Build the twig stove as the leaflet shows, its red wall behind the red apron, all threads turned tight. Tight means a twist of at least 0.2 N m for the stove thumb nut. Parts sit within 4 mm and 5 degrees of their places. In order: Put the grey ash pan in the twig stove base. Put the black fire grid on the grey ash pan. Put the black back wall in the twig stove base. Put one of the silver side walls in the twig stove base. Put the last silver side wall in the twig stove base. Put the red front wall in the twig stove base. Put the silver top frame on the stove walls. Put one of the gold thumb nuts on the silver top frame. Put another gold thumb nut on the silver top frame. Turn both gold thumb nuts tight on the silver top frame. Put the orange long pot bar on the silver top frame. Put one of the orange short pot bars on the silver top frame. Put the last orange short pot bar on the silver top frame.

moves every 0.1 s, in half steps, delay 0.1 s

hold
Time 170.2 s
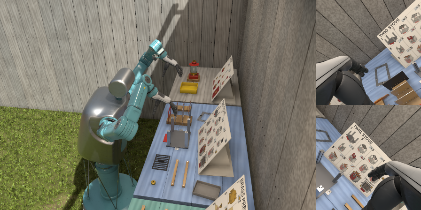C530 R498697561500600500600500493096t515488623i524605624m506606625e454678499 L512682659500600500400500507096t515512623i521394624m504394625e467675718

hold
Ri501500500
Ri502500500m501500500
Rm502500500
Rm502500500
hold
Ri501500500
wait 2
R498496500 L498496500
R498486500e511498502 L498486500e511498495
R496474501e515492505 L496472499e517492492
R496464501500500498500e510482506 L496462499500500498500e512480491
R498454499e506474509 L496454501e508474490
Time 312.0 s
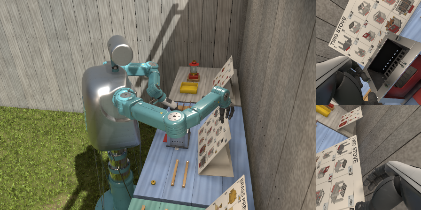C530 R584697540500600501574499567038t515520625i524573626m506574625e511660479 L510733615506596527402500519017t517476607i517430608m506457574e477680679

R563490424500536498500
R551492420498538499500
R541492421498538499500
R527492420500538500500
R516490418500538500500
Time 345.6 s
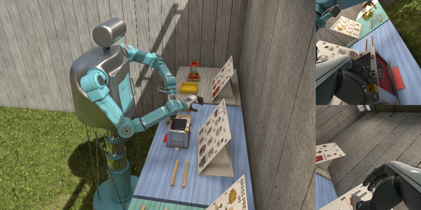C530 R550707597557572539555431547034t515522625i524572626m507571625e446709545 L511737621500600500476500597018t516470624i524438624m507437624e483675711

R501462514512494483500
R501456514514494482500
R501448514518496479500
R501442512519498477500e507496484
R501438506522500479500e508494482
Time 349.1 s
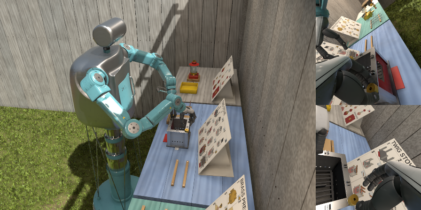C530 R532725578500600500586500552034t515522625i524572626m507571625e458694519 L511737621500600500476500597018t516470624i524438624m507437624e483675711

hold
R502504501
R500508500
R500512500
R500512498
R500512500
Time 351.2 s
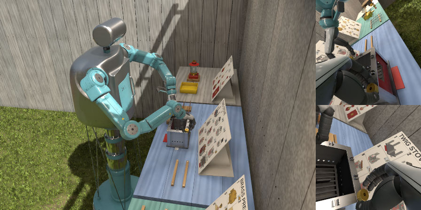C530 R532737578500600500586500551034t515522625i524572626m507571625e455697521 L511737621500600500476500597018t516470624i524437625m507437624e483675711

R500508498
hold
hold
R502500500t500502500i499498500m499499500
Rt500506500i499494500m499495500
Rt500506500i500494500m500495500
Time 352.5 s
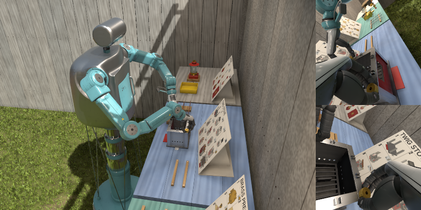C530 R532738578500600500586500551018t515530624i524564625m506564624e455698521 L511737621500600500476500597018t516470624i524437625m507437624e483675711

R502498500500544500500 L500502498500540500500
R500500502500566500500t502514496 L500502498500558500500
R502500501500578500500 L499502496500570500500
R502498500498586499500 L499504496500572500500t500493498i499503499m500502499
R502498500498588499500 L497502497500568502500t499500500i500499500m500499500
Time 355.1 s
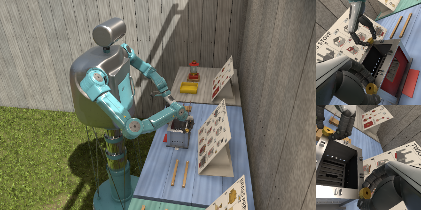C530 R532738578499600498556502583023t514528624i524566625m506566624e461690518 L511738621499600500412500547027t515475625i524432625m507432626e469697703

R500498500504400499500t501503500i500498501m500498501 L500500500502400500500t500495500i500504500m500504500
R500498500502408500500t501505499i500500501m500500501 L498502500502406500500
R500498502500440500500t501510497i499497499m500498499 L498502500502438500500t500498499i500499500m500501499
R500500502500504500500t501515496i499494498m500495498 L498502500502504501500t501494498i500500499m500501499
R500500502500562500500 L500502500502562501500t501489497i499503499m500504498e516468562
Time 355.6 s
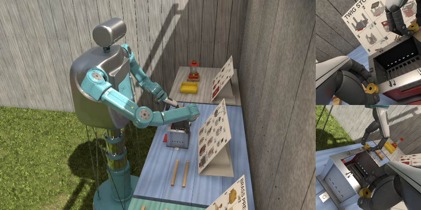C530 R532738578499600500503500600019t515531624i523565625m507565624e470683526 L511738621500600499400500492022t515472624i524434625m507435625e464707687

R500500502500590500500t501514496i499494498m500494498e444544445 L498500500502592500500t501486496i499505499m499505498
R500500502500600500500 L500500500502602500500t500486496i499505499m499506498
R500500502500602498500e450542481 L500500502500604502500
R502500501500602498500t501514496m499494498 L500500502499602502500t499487496i500505499m500507498
R502500501502600500500 L500500502499602502500
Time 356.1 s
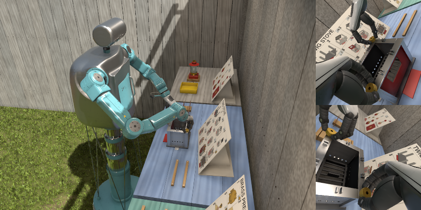C530 R532738578499600499580501561018t515531624i523564625m507565624e457694518 L511738621500600501431499573018t517469624i523436625m506436625e472691708

R502500501500598500500 L502500501499600502500e552432521
R502500500500598500500 L502500501499598502500
R504500499498600499500 L502500501499598502500
R504500499498598499500t500509498i500497499m500497499 L502500500498596500500t499492498i499502499m500504498
R501500498498592500500t500502500i500499500m500499500 L501500498498592500500t500499500i500501500m500501500
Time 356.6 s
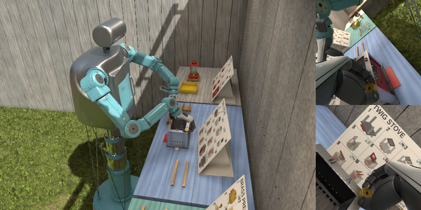C530 R532738578500600501597500475019t515530624i523564625m506564624e454703535 L511738621501600501514499599018t517469624i524437625m506436625e484679706

R501500498498560500500t500499500i500501500m500501500 L501498498499562502500t500501500i500499500m500499500
R501500498498494500500i500502500m500502500 L501498498500496502500t500501500i500499500m500498500
R500500498498436500500t501500499i500503500 L500500498500438500500t499501500i500498500m500498500
R498502499498404500500i500501500e494488411 L497500497500406500500e446526541
R500502500500392502500i500499500 L497500497500394500500e425560523
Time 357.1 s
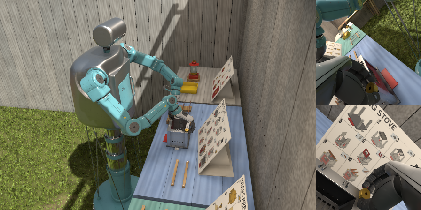C530 R532738578500600499599500490024t515528624i523567625m506567625e454702532 L511738621500600501500499600023t517472624i524434625m506433625e481681708

R500502498500390502500m500499500 L500500498500390500500e425570505
R500500498502392501500 L502500500500392500500t500500499
R500500498502394501500 L502500500500394498500
R501498498502396501500 L502500500500396498500
R501498498502398501500 L500500500500396498500
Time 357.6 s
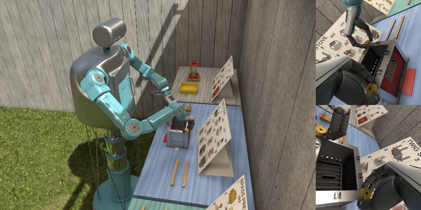C530 R532738578500600498564501577022t515528624i524565625m506566625e460691517 L511738621500600500417500555024t517472623i524434625m506433625e466699703

R502500500502398501500t500500501i500502501m500500501 L500500500502398500500t499501501m501501500
R500498500502402501500 L500500500502404500500t499501501i500499500m501500500
R500498500502412501500t500506499i500498500m500498499 L500502500502412501500t499496500i499502500m500502500
R500498502502442500500t501514496i499492498m500493497 L498502500502442501500t500489497i499505499m500505498
Rt501515495i499491498m500492497 L496500499502476501500t501485496i499507499m500507498
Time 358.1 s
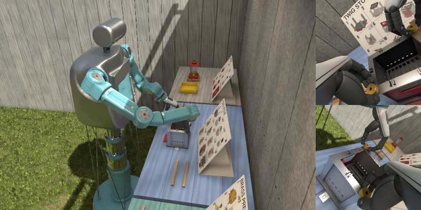C530 R532738578500600500490500599019t516530624i523565625m506564624e473681529 L511738621500600499402500480021t515472624i523436625m506436625e459712681

Rt501514496 L498500500
L500500500502500500500t502487496i499507498m500506498
Lm499507498
Lt502486496
R500500500500502500500 L500500500500502502500
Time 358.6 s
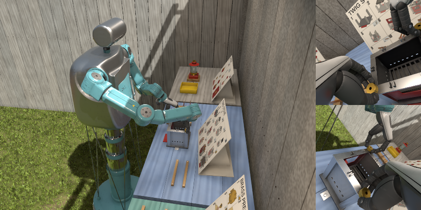C530 R532738578500600500488500599018t516530624i523564625m506563624e473680530 L511738621500600500403500477019t515471624i523437625m506437625e459712680

R500500500500526500500 L500500500500528502500
R500500500500560500500 L500502500500562500500e515474573
R500500500500584500500 L500502500500586500500
R500500500500596500500 L500500500500598500500
R500500500500602500500 L500500500498602500500
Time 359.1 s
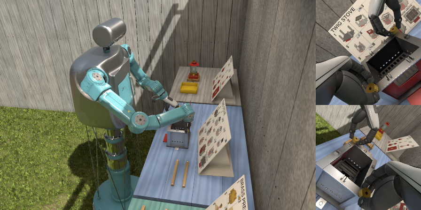C530 R532738578500600499543501590018t515531624i524563625m506563624e464687518 L511738621500600501406500534018t517470624i523437625m506438624e463704697

R500500500500602500500 L500502500499602502500t499486496
R500500502502602500500e463546517 L498502500499604502500
R500500500500606500500 L498502500499606502500
R502500500500606500500 L500500500499606502500
R502500500500606498500 L500500500499602502500
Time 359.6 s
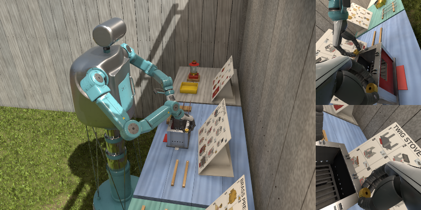C530 R532738578499600500599501517018t515531624i524563625m506563624e455699524 L511738621500600501475499597018t516470624i523437625m505438625e476687709

R502500500498602499500t501510497i499496499m500496499 L500500500498600500500t499491498i500504499m500504499
R502500500498596500500t500503500i500499500m500499500 L500500500498594500500t500497500i500501500m500501500
R502500500498574500500t500499500i500501500m500501500e516500568 L500500500499572502500t500501500i500499500m500499500
R500500498498510500500i500502500m500502500 L500500498500510500500t500501500i500499500m500499500
R500500498499446502500t501499500i500503500m500502500 L500500498502448500500t500502500i500498500m500498500
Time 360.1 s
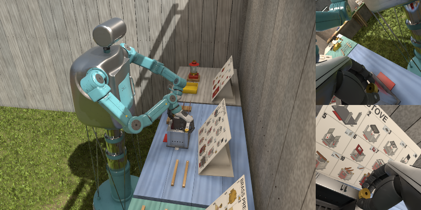C530 R532738578501600500589500455022t514528624i524564625m506565625e456702539 L511738621500600500536500593021t516472624i524436625m505436625e485683702

R498502499499410502500m500502500 L498500500502410500500
R500502500500396500500 L498500499500398500500e438532535
R500502500500392502500t500500499 L500500498498394499500e427558513
R500500498500392502500 L502500500500392498500i500501500
R500500498502394501500t500499500 L502498501500394498500i499500500m500499500
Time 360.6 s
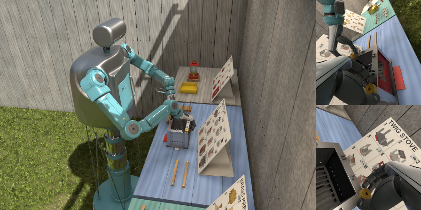C530 R532738578500600499590501543024t515527624i524567625m506567625e456696519 L511738621499600501448499586023t516473624i524435625m505434625e470693707

R501500498502396501500 L502498500500396498500
R501500498502398501500i500501500e546446496 L502500500501398498500
R501500498502402501500m500501500 L502500500501400498500
R502500500502404501500t501504500i500496500m500497500 L500498500501402498500t499497500i501503500m501503500
R500500502502410500500t501504499i500498500m500499500 L500500502502408500500i501500500m501501500
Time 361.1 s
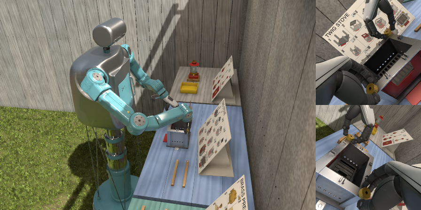C530 R532738578500600499520501598024t515527624i524566625m506566625e468683521 L511738621500600499401500510023t516473624i523435625m506434625e459709689

R500498502502446500500t501509498i500496499m500496499 L500500500502444500500t499499500
R500498500500512500500t501514496i499494498m500494498 L500500500502512500500t500498500i500501500m500501500
R500500500498566500500t501514496 L500500500502566500500t501492498i500504499m500504499
R500500500498590500500t501514496i499494498m500495498 L499500502500590500500t502486496i499507499m500507498
R500498500500596500500m500494498 L500500500500596500500t501485495i499506498m500507497
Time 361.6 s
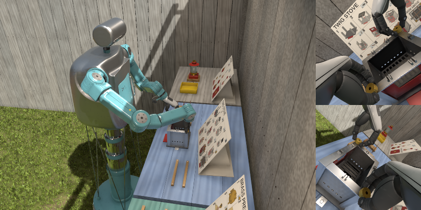C530 R532738578499600499536501593018t515531624i524564625m506564624e465685518 L511738621500600501403499526019t516470624i524436625m506436625e460707693

R500500502502596500500e458536477 L500498500498598500500i499507498m500507497e540434585
R500500502502596500500 L500498500498600500500t500486496
R500498502500600500500 L500498500498602500500
R500500502500606500500 L500498500498604500500
R502500500500608498500 L500498500499606502500
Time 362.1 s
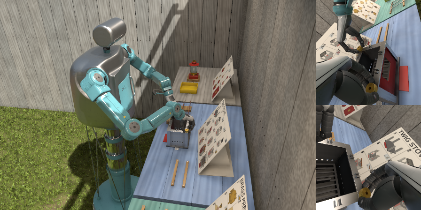C530 R532738578499600500596501528018t515531624i524563624m507564624e457696520 L511738621500600501463499593018t515470624i524437625m506436625e472690708

R502498500498608499500t502513496 L500498500499606502500
R502498500498602500500t501506498i500497499m500498499 L500498500498602500500t500493498i500503499m500503499
R502500500498592500500t499500500i500501500m500501500 L500498500498592500500t500501500i499500500m499500500
R500500500498544500500t500499500 L500498498500544500500i500499500m500499500
R500498500498476500500i500502500m500502500 L500498498500474500500t500502500i500498500m500498500
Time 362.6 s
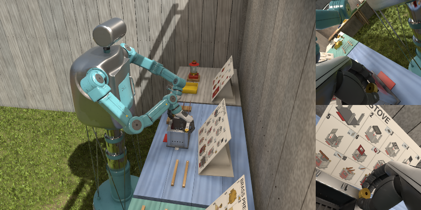C530 R532738578500600500588500452021t514528624i524564624m507565624e457701539 L511738621500600500539500592021t516472624i524436625m506436625e484685700

R500500498498426500500t501500500i500502500e494490428 L500500500500424500500i500498500
R498500499500402500500i500501500 L498500499500402500500t500501500m500498500e443522540
R500502498500394502500 L500500498500396500500e434542524
R500502498500392502500i500499500 L500500500500394498500
R500502498500394502500 L500498500500394498500t500501500
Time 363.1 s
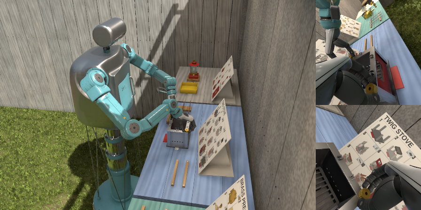C530 R532738578500600499594501534023t515528624i524565624m507566624e457695519 L511738621499600501457499590024t515473624i524434625m506433625e471692708

R500500500502398501500 L502498500500398498500i500499500
R501500498502400501500 L502500500500400498500m500499500
R501500498502402501500 L500500500501402498500t500501500i500499500
R502498500502404501500t500501500i500503501m500500501 L500500500502402500500t500499500i500500501m500501500
R502498500502408501500i500502501m500501501 L500500500502406500500t500499500i500499500m500500501
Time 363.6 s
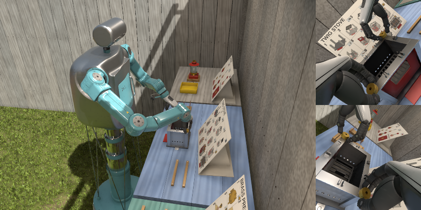C530 R532738578500600499530501595023t515528624i524566625m507566625e467684518 L511738621499600499402500520026t515473624i524433625m506433625e459708692

R500498502502414501500t501507499i499498500m499498500 L500500500502414500500t500495499i500502499m500502499
R499498502500442500500t501513497i499494499m499494498 L498500500502442500500t500497500i500504500m500503500
R500498502500476500500t501515496i499493498m500493497 L498500500502476500500i500501500m500502500
Rt501515496i499493499m500493498 Lt501493498i500503499m500503499
Ri499494498 L500500500502500500500t501487496i499505498m500505497
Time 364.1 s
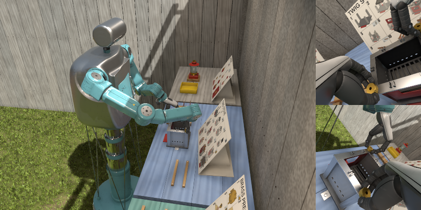C530 R532738577499600500487500599018t516531624i523564625m506564625e474679529 L511738621500600499403500478020t515471624i524435625m506435625e456713678

Lt501487496
R500500502500502498500 L500500500500502500500t501487497i499506499m500506499
R500500502500528498500 L502500501500528500500t501488497
R500500502498562500500e465522438 L502500501500562500500
R500500500500584500500 L500500500500582500500t501487496m500505498
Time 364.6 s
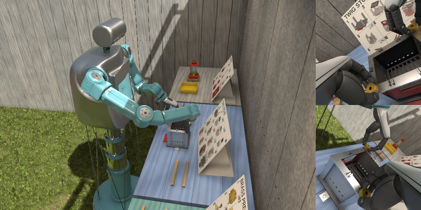C530 R532738578500600499509501600018t515531624i523564625m506564625e470681523 L511738621500600500400500499018t516470624i523437625m506437625e457711685

R500500500500590500500e450532444 L500500500500590500500
R500500500500592500500 L500500500500594500500
R500500500502594500500 L500502500499594502500
R500500502502594500500 L500502500499596502500
R502500501502600500500 L500500500499600502500
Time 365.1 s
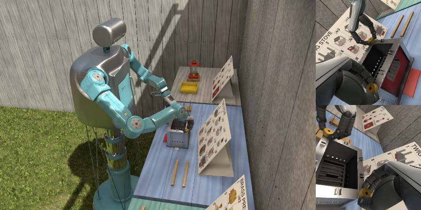C530 R532738578499600499581501559018t515531624i523564625m506564625e460690515 L511738621500600501434499575018t516469624i523437625m506437625e466697705

R502500500500606500500 L500500500499604502500
R502500500500608500500 L500502500499606502500
R502500500498608500500t501512496i500496499m500495498 L500500500498606500500t500489497i500505499
R502500500498600500500t500505499i500498500m500498500 L500500498498600500500t500495499i500502499m500502499
R502500500498586499500t500499500i500501500m500501500 L500500498499586502500t500501500i499500500m500499500
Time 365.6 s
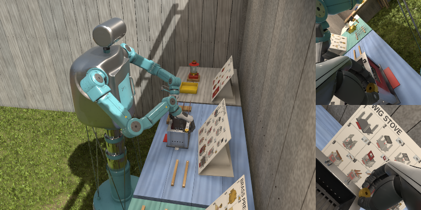C530 R532738578500600501595501468019t515530624i524564625m506564625e458699533 L511738621500600500523500597018t516470624i524437625m506436625e481686703

R501500498498530500500 L500500498500530500500t500501500i499499500
R500502498498464500500t501499500i500503500m500502500e500494463 L500500498500462500500t500501500i500498500m500498500
R499502496498420500500t501499500i500503500m500502500 L498500500500418500500t500501500i500498500m500498500
R498502499499400502500i500501500m500502500 L498500499500400500500e446518541
R498502499499392502500i500499500 L500500498500394500500e433544520
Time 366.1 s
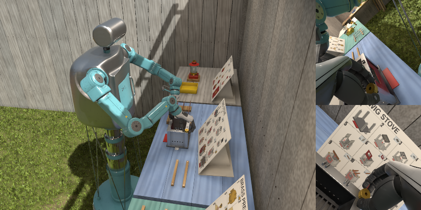C530 R532738578500600500600500498025t515527625i523567625m506567625e457697525 L511738621500600501490499600023t516472624i523434625m506434625e477688707

R500502498500388502500 L500500500500390498500
R500502498500392502500t500499500 L500498500500392498500
R501500496502400501500i500501500 L502498500500400498500
R501500498502404501500m500501500 L502500500501404498500
R503500497502406501500i500502501 L502500500501406498500
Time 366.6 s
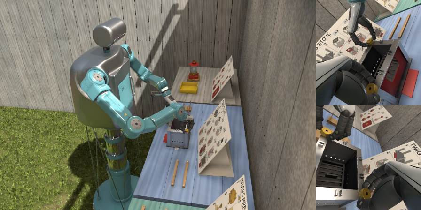C530 R532738578500600499559501581025t515526625i523566625m506567625e463686514 L511738621499600500414500550024t516473624i523434625m506433625e462703699

R501498498502408501500t500503500i500500501m500498500 L500500500502406500500t499498500i501501500m500501500
R502498500502410501500t500504500i500497501m500495500 L500500502502408500500t499499500i501500500m500500501
R500500502502420500500i500499500m500499500 L500500500502420500500t500494499i500502500m500502500
R500500502500478500500t500508498i500497499m500498499 L500500500502478500500t501488497i499504499m500504498
R500500500498544500500t501513496i499495498m500496498e478508458 L500500500502544500500t502485496i499506499m500506498
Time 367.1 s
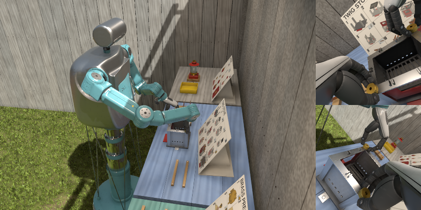C530 R532738578500600500499500600021t516529625i524565625m506565625e472680525 L511738621500600499401500488020t515470624i523436625m506435625e455713681

R498500500498580500500t501516495i499493498m500494498 L500500502502580500500m500505498
R499500502500590500500m500494498e454526445 L500500502502592500500t500486496i499505498m500506498
R500500502500592500500i499493498m500493498 L500500500500594500500i499506498
R500500502500594500500t503514496 L502500500498594500500
R500500502500596498500 L502500501498598500500
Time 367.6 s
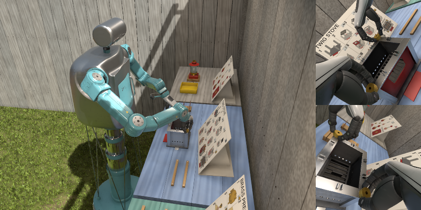C530 R532738578499600499571502570018t514531624i524564625m506564625e462686513 L511738621500600500422500563018t515469624i523437624m506436624e463701702

R500500502501602498500 L500500502500604500500
R502500501501608498500 L500500500500610502500
R502500500500612500500 L502500500499612502500
R502500500498612500500t503510497i499496499m500496498 L502500500499610502500t501490497i500504499m500504499
R502500500498602500500t501503500i500499500m500499500 L502498500498600500500t500497500i500501500m500501500
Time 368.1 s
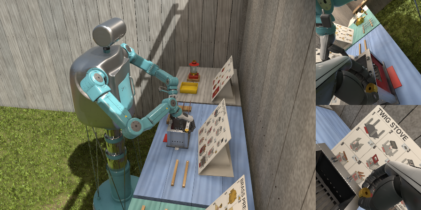C530 R532738578499600501598501480018t514531624i524564625m506564625e459697528 L511738621500600501509499600018t515469624i523437625m506436624e479687705

R502498500498576500500t500499500i500501500m500501500 L501498498498576500500t500501500i500499500m500499500
R502500500498510500500i500502500m500502500 L500500498498512500500t500501500i500499500m500499500
R500502498498446500500t500499500i500503500m500502500e496492448 L500500498500448500500t499501500i500498500m500498500
R498500499498410500500m500502500 L498500500502410500500
R499500496500398500500t500500499i500501500 L500500500500398500500e447518537
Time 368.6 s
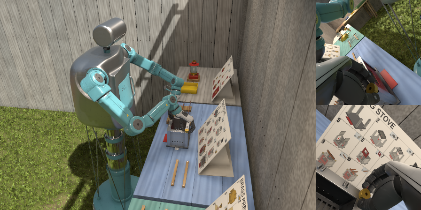C530 R532738578500600499599500485024t514527625i524567625m506566625e459697527 L511738621500600501504499600023t515472624i524434625m506433625e478687706

R500502498500394502500t500500499i500499500 L500500498498394500500i500501500
R500502498500392502500i500499500 L500500498500394500500
R500500498502396501500 L500498500500398498500t500501500i499500500
R500500498502402501500t500499500 L502498500500402498500i500499500
R501500498502408501500i500501500e536452498 L502500500500406498500
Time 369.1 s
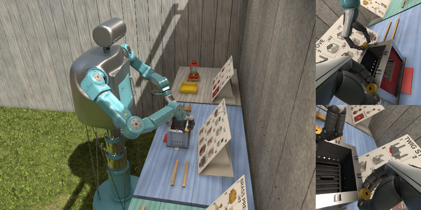C530 R532738578500600499569501572024t514527624i524566625m506567625e462686513 L511738621499600500421500562024t515473624i523434625m506433625e465699703

R504500499502410501500t501499500 L500502500502408500500
R504500499502410501500t501501500i500499500m500498500 L500500500502410500500t500497500i500501501m500502501
R500498500502412500500t501501500i500501500m500499500 L500500500502412500500i500499500m500500501
R500498500502420500500t501506499i500498500m500498499 L498502500502420500500t501492498i500502499m500503499
R500498502500450500500t501511497i499495499m500495498 L498502500502450500500t502487497i500505499m500505498
